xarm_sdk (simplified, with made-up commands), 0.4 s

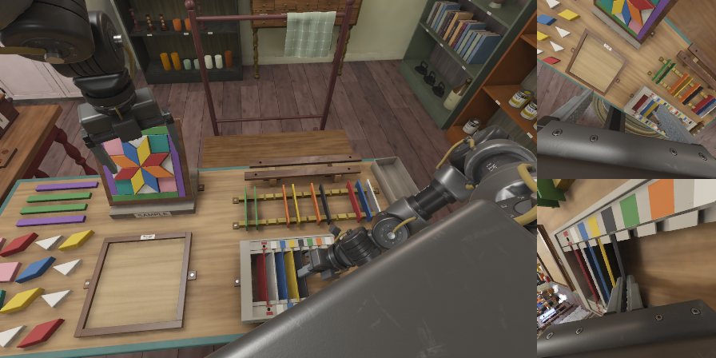R 284 -231 36, 22 53 -82, -32 -76 -57, 5. L 529 24 431, 0 0 -100, 0 -100 0, 110. Camera 121 -27 805, 53 -28 -80, -46 -89 1
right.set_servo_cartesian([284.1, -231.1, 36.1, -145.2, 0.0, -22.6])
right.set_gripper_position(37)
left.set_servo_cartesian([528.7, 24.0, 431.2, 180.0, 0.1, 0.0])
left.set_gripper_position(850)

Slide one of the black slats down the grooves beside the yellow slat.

right.set_servo_cartesian([284.1, -231.9, 36.3, -145.4, 0.0, -22.6])
right.set_gripper_position(115)
left.set_servo_cartesian([529.7, 25.5, 430.7, 179.8, 0.1, 0.0])
